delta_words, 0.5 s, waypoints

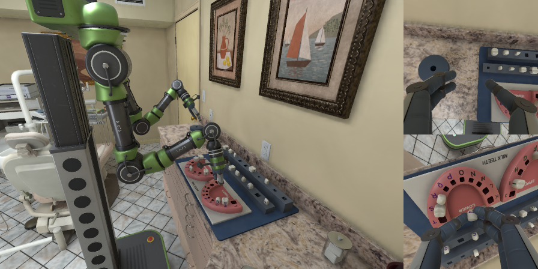R 84 504 715, 12 94 31, -21 -28 94, 7, tips 0 -12 145, 12 13 146, -12 10 146. L -22 367 1223, 46 87 19, 36 1 -93, 52, tips 0 35 145, 12 -34 147, -12 -34 147. Base. Camera 634, 0 37 93, 100 -1 0

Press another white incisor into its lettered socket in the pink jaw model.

R left 43 down 6 near 24 tipnear 17 ccw 23 tipleft 10 close 7t500508497i500492497m500493497 L right 0 open 1t500501500i500500499m500500499 B500500500
